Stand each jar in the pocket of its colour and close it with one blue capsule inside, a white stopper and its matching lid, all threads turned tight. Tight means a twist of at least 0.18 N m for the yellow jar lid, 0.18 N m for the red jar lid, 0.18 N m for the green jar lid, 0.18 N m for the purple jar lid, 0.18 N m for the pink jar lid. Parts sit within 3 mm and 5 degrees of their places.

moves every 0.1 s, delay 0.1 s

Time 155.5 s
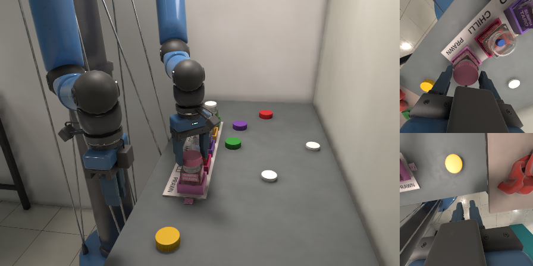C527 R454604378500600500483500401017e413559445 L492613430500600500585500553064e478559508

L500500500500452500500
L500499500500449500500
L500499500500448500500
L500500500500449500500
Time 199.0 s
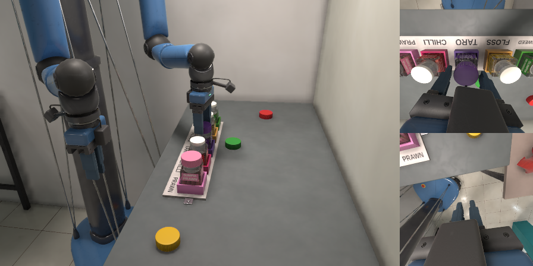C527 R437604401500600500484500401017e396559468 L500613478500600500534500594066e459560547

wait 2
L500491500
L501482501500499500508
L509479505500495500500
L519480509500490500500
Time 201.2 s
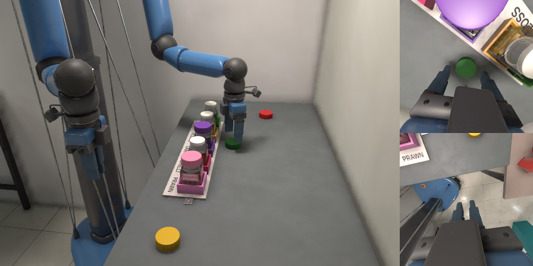C527 R437604401500600500484500401017e396559468 L526627490500600500472500596074e466560542

L500516500
L500514500500500499466
L500510500
L500506500500500500500
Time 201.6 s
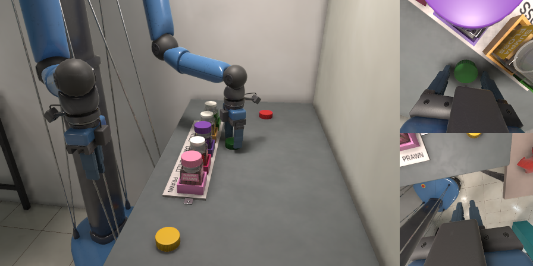C527 R437604401500600500484500401017e396559468 L526633490500600500472500596074e467560542

hold
hold
hold
hold
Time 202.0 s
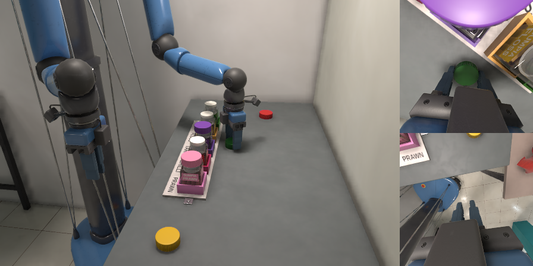C527 R437604401500600500484500401017e396559468 L526635490500600500472500596054e467560541

hold
L499500500
hold
hold
L500500500
hold
hold
L501500500
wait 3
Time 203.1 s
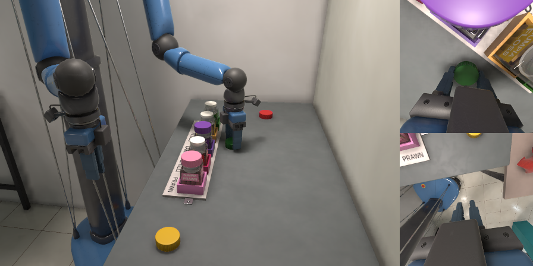C527 R437604401500600500484500401017e396559468 L526635490500600500472500596053e467560541

L500497500
L500492500500499500500
L500486500500491500500
L500482502500481500500
L500479504500471500500
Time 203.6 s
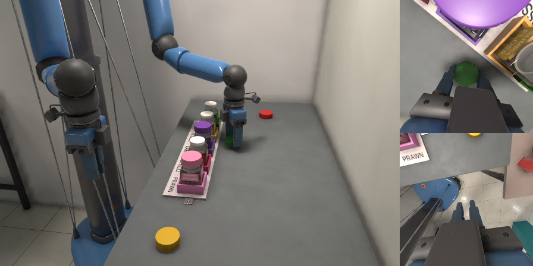C527 R437604401500600500484500401017e396559468 L526631490500600500467500594053e467560542

L500477506500465500500
L500477508500463500500
L500478510500462501500
L500479513500462501500
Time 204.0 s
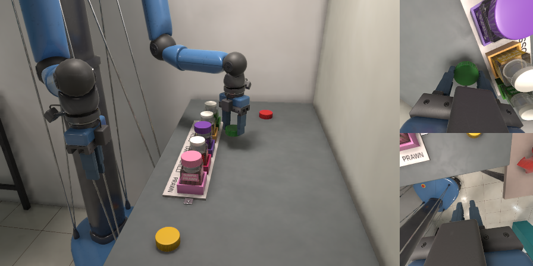C527 R437604401500600500484500401017e396559468 L527622492501600500426501567053e465560544

L500480514500463500500
L499481516500462500500
L498482517501462500500
L498484518501462500500
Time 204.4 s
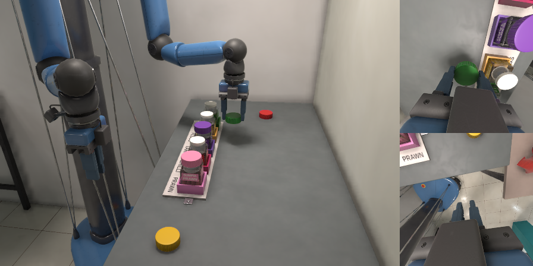C527 R437604401500600500484500401017e396559468 L527613499500600499401501515053e462560546

L497486519500463500500
L495487521500463501500
L493488521500462501500
L490490520500462500500
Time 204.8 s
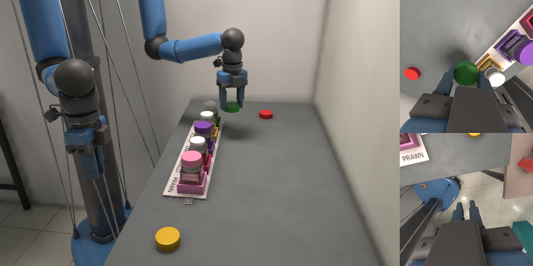C527 R437604401500600500484500401017e396559468 L525606507500600500409500459053e459560549

L488493520500462500500
L486495519500462500500
L484496518500462500500
L482498516500463500500
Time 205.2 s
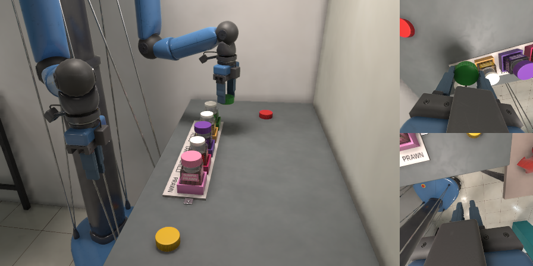C527 R437604401500600500484500401017e396559468 L521603516500600499446500416053e451560553

L481500515500463500500
L481502514500462500500
L482503512500463501500
L485504510500469501500
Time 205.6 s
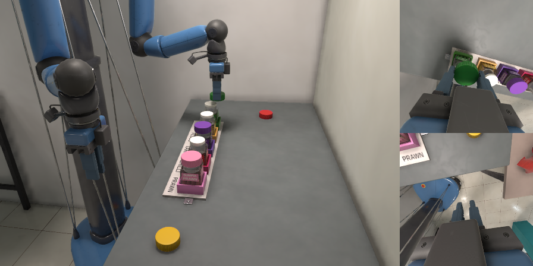C527 R437604401500600500484500401017e396559468 L513603523501600499501499400053e442559557

L489505507501476500500
L494508504501487500500
L498510501500496500500
L500508500
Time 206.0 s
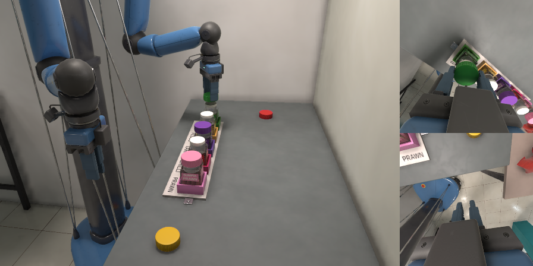C527 R437604401500600500484500401017e396559468 L508605526500600500536500407053e436557560

hold
hold
L500500500
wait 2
L500503500
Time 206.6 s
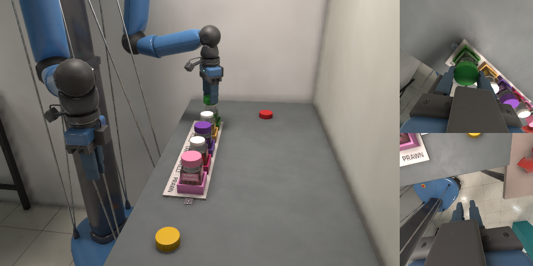C527 R437604401500600500484500401017e396559468 L508607526500600500536500407053e436557560

L499506499
L499507499
L499507500
L500507501
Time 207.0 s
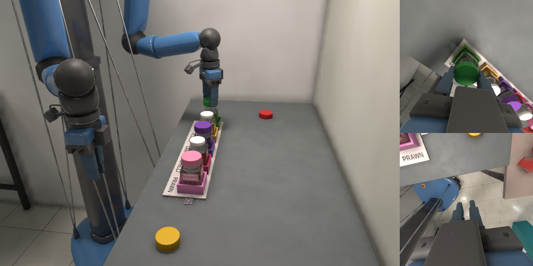C527 R437604401500600500484500401017e396559468 L508610526500600500536500407053e436557560

L500506500
hold
L500501500
hold
hold
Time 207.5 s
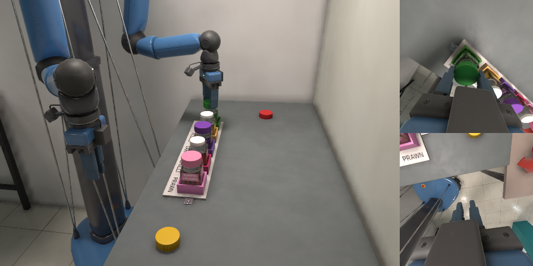C527 R437604401500600500484500401017e396559468 L508612526500600500536500407053e435557560

L500501500500515500500
L500501500500532500500
L500501500500543500500
L500501500500549500500
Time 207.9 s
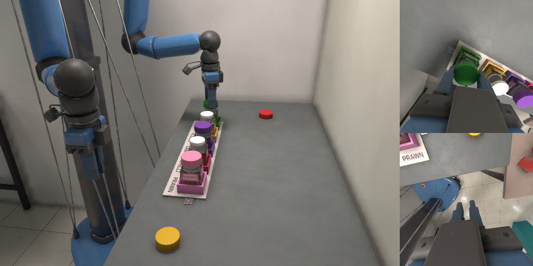C527 R437604401500600500484500401017e396559468 L508612526500600500506500400053e435557560

L500501500500552500500
L500501500500553500500
L500501500500552500500
L500501500500552500500
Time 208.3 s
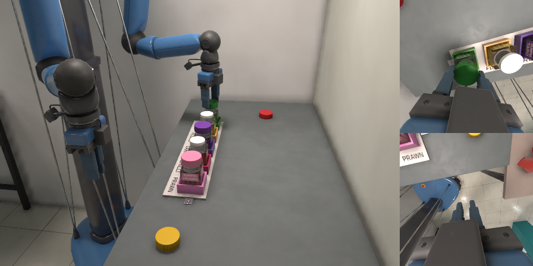C527 R437604401500600500484500401017e396559468 L508612526500600500434500425053e435557560

L500501500500552500500
L500501500500552500500
L499501500500552500500
L499501500500553500500
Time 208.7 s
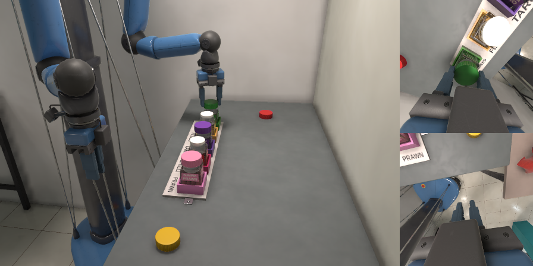C527 R437604401500600500484500401017e396559468 L508612527500600500400500492053e435557560

L500501500500553500500
L500501500500552500500
L500501500500552500500
L499501500500553500500
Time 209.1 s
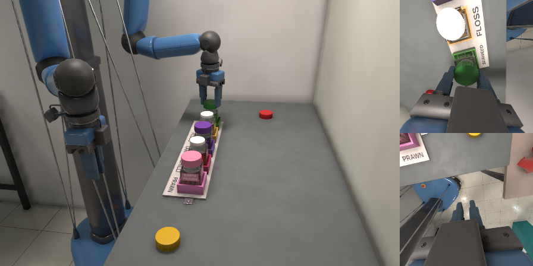C527 R437604401500600500484500401017e396559468 L508612527500600500424500565053e435557560

L499501500500553500500
L500501500500551500500
L500501500500543500500
L500501500500533500510
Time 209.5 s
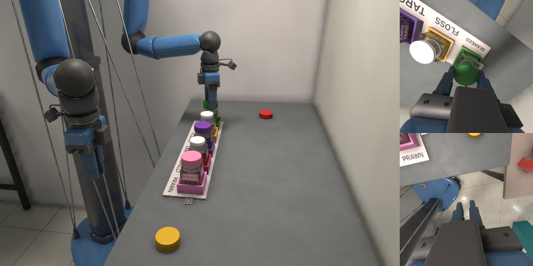C527 R437604401500600500484500401017e396559468 L508612526500600500490500599053e435557560

L500501500500520500500
hold
hold
hold
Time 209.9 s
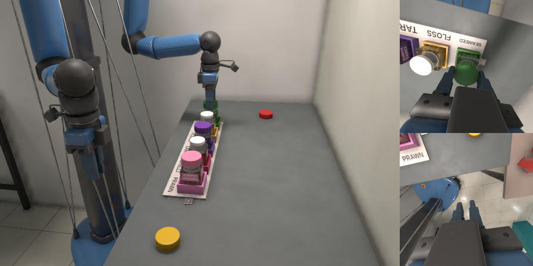C527 R437604401500600500484500401017e396559468 L508612526500600500514500599059e435557560

hold
hold
hold
L499499500500485500500
L499499500500468500500
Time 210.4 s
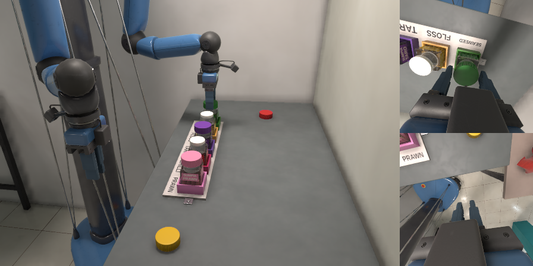C527 R437604401500600500484500401017e396559468 L508612526500600500511500599063e435557560

L499499500500458500500
L500500500500452500500
L500500500500449500500
L500500500500449500500
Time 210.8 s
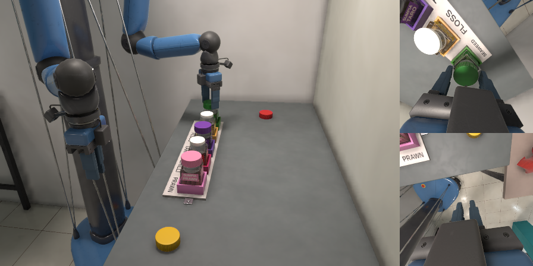C527 R437604401500600500484500401017e396559468 L508612526500600500448500585063e435557560

L500499500500450500500
L500499500500450500500
L500500500500449500500
L500500500500449500500
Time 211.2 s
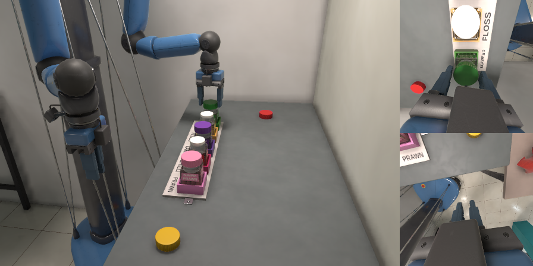C527 R437604401500600500484500401017e396559468 L508612526500600500403500525063e435557560

L500500500500449500500
L500500500500449500500
L500500500500450500500
L500499500499450500500
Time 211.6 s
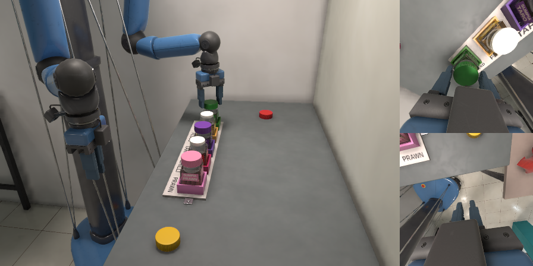C527 R437604401500600500484500401017e396559468 L508612526500600500413500450063e435557560

L500499500499449500500
L500500500500449500500
L500500500500449500500
L500500500500449500500
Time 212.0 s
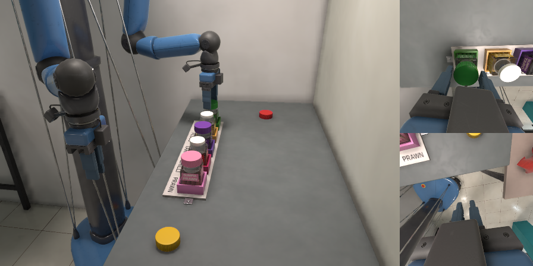C527 R437604401500600500484500401017e396559468 L508612526500600500472500404063e435557560

L500500500500449500500
L500499500500449500500
L500499500499450500500
L500500500499450500500
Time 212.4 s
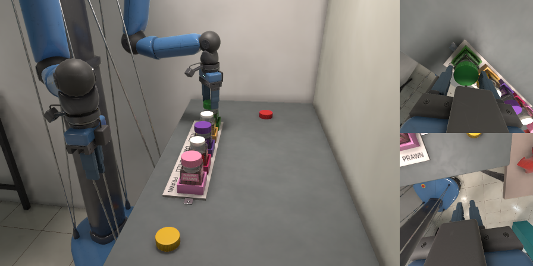C527 R437604401500600500484500401017e396559468 L508612526500600500547500412063e435557560

L500500501500449500500
L500500500500450500500
L500500500500458500500
L500500500500468500476
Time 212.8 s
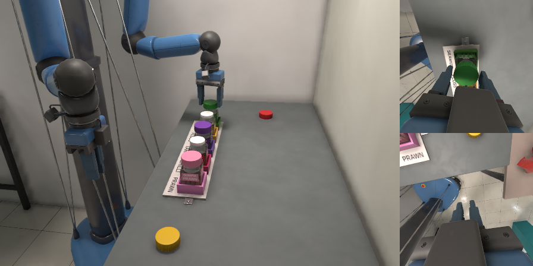C527 R437604401500600500484500401017e396559468 L508612526500600500595500468063e435557560

L500499500500482500500
L500499500500494500500
hold
hold
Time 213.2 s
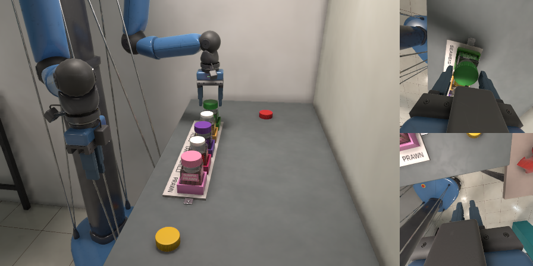C527 R437604401500600500484500401017e396559468 L508612526500600500599500490055e435557560

hold
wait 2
L499500500500516500500
L499501500500534500500
L500501500500545500500
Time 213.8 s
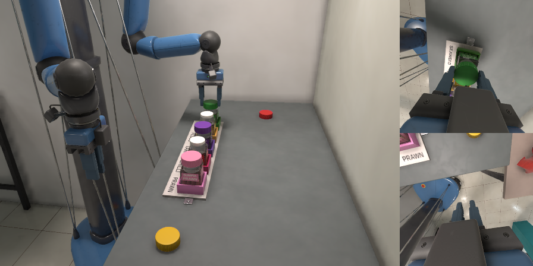C527 R437604401500600500484500401017e396559468 L508612526500600500598500480054e435557560

L500501500500550500500
L500501500500553500500
L500501500500554500500
L500501500500554500500
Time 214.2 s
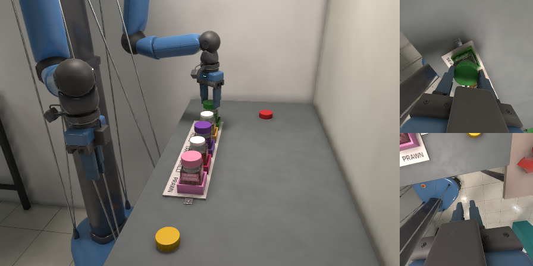C527 R437604401500600500484500401017e396559468 L508612526500600500560500420054e435557560

L500501500500553500500
L500501500500554500500
L500501500500554500500
L500501500500554500500
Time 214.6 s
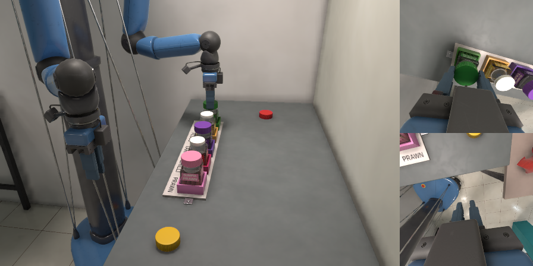C527 R437604401500600500484500401017e396559468 L508612526500600500482500402054e435557560

L500502500500554500500
L500502500500554500500
L500502500500553500500
L500502500500553500500
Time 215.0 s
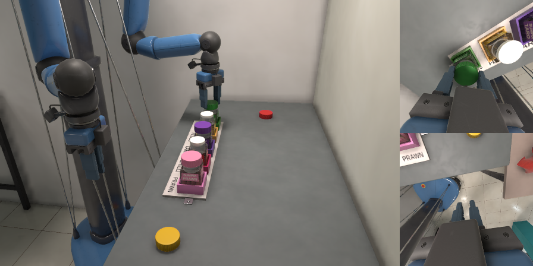C527 R437604401500600500484500401017e396559468 L508612526500600500416500446054e435557560

L500502500500554500500
L500502500500554500500
L500502500500554499500
L500502500500554499500
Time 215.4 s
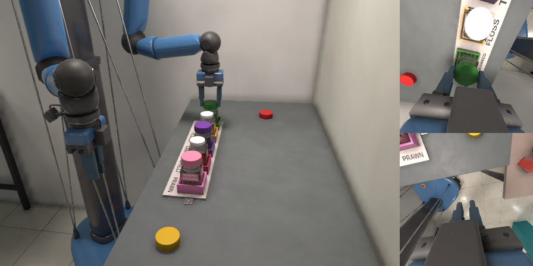C527 R437604401500600500484500401017e396559468 L508612526500600500403500523054e436557560

L500502500500552500500
L500502500500543500500
L500502500500533500500
L500502500500523500500
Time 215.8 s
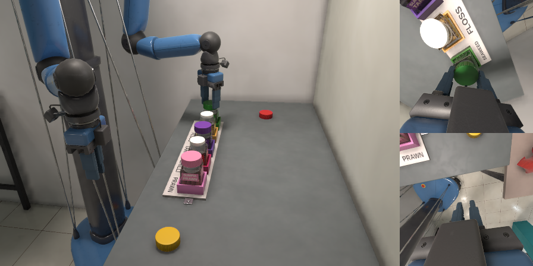C527 R437604401500600500484500401017e396559468 L508613526500600500445500583054e435557560

L500502500500516500500
L500502500500512500500
L500502500500511500500
L500502500500511500500
